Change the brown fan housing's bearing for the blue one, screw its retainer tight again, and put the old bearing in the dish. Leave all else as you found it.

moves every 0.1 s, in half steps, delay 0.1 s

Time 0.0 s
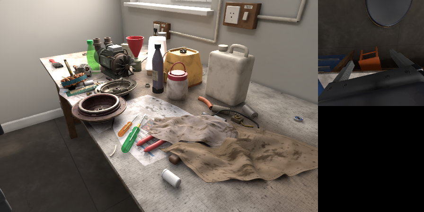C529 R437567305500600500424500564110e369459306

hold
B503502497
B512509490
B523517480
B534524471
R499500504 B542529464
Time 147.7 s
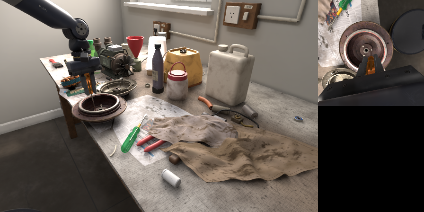C529 R435589433511599488429500430019e385473397

R501502498502496501500
hold
hold
hold
R507496490515500511500
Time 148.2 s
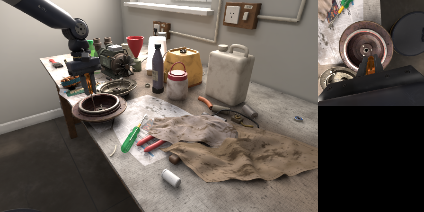C529 R435589433511599489430499428019e385473396

R514492484525508523500
R513490486519544516500
R503490493506584505500
R497488496500602500500
R499488497500604500500
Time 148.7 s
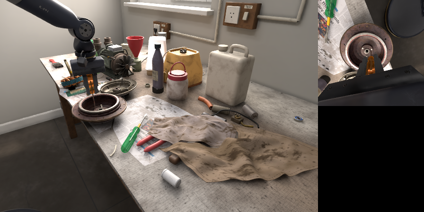C529 R437587431500600500404500474019e388472391

R498488499500606500500
R499488497500608500500
R497490496500606500500
R497492496500606500500
R496496498500606500500
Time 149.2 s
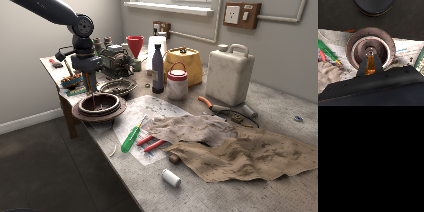C529 R437584431500600500426500568019e387471390

R496498498500606500500
R496498498500608500500
R496498498500606500500
R498498499500606500500
R498498499500606500500
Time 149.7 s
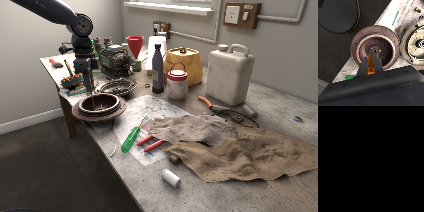C529 R437584431500600500519500598019e386471390

R498500499500606500500
R498500499500606500500
R498502499500606500500
R498502499500606500500
R500504500500608500500
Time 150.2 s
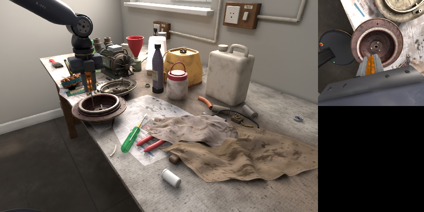C529 R436585431499600500589501546019e386471390

R500504500500608500500
R500502500500606500500
R501500498498598499500
R501500498498560499500
hold
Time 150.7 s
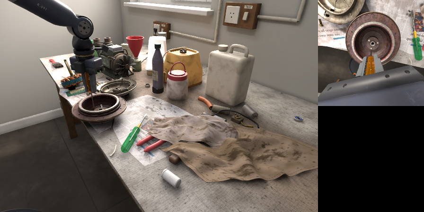C529 R437586431499600500588500453019e387472391

R498498499501504498500
hold
hold
hold
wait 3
R497504492511500496500
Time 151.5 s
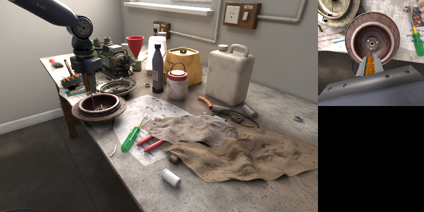C529 R437586431500600500587500451019e387471391

R495510487520500490500
R492510483524500487500
R492510483524500487500
R494508489515500492500
R498504495
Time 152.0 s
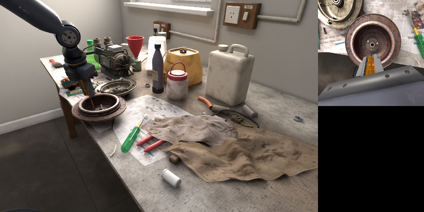C529 R435589428510598518587500451019e385467385

hold
R501500498
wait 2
R501502498500498500500
R504502497500486500500
R504500495498472499500
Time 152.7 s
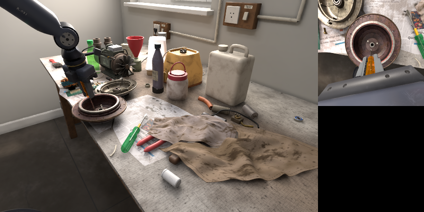C529 R435589428509598519588501453019e385467385

R504502497499466497500
R501502498500466500500
R500502500500466500500
R498502499500466500500
R501502498500464500500
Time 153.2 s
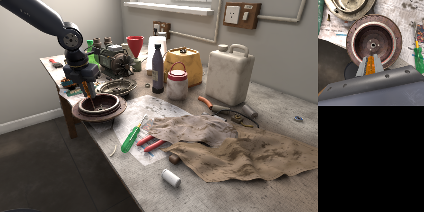C529 R436589428504598520598500479019e387468384

R505502498499464502500
R507502499499466502500
R507502499500466500500
R505502498501466498500
R501502498501466498500
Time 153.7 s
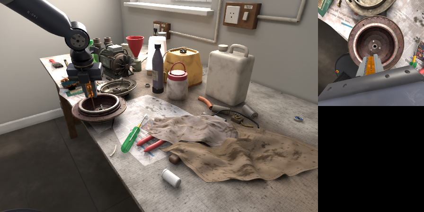C529 R438589428496598521599501515019e390471385

R499502497500466500500
R498502499500466500500
R500502500500464500500
R502502501498464499500
R504502502497466501500
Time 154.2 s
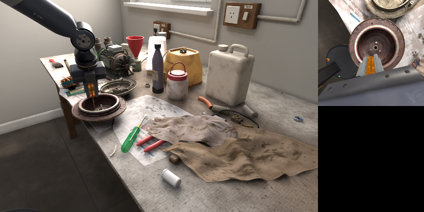C529 R439589428490598519589500547019e393473385

R505502503499466502500
R504500502500466500500
R500500500501466498500
R498502499501466498500
R498502499500464500500
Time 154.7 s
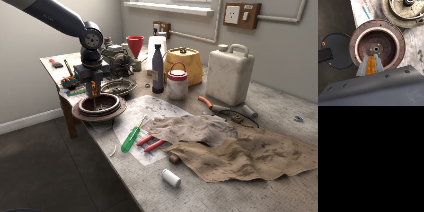C529 R440589429485598515569500572019e395475387

R499498497500512500500
R497498496
hold
hold
hold
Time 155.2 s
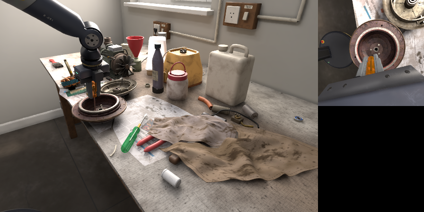C529 R440589428485598515571500570019e395475387

R493502506489500490500
R487504514478500481500
R485510513478500481500
R489516508484500486500
R494520504494494493500
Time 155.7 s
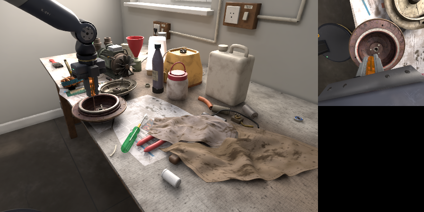C529 R437589431497600501571501570019e390474391

R496524500499488497500
R498524499502480501500
R498524499502474501500
R498526499502468501500
R498524499502464501500
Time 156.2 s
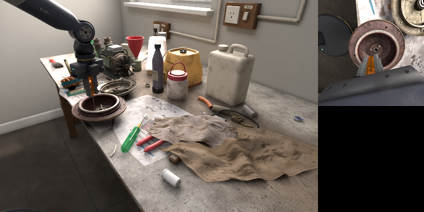C529 R437589431500600499556501583019e389474393

R496524498502456501500
R496522498502448501500
R498518499502436501500
R499512497501424503500
R499506497502410501500
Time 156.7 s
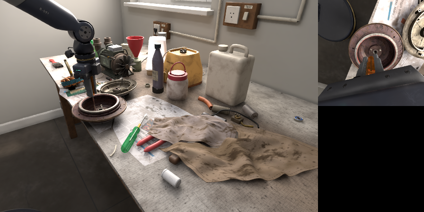C529 R437589431499600500506500600019e389474392

R499500497500400500500
R499500497500396500500
R501500498500394500500
R499500497500394500500
R499500497500394500500
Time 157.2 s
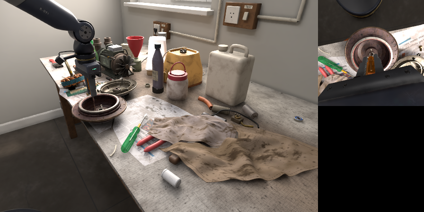C529 R437589431499600500420500560019e389473392

R501500498500396500500
R501498498500394500500
R501498498500394500500
R501500498500394500500
R501500498501394498500
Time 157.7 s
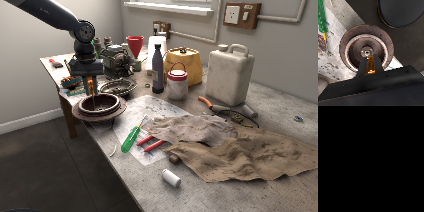C529 R437589431499600499406499466019e389474392

R501498498501394498500
R501498498501396498500
R501498498501394498500
R500498500501396498500
R500498500500396500500
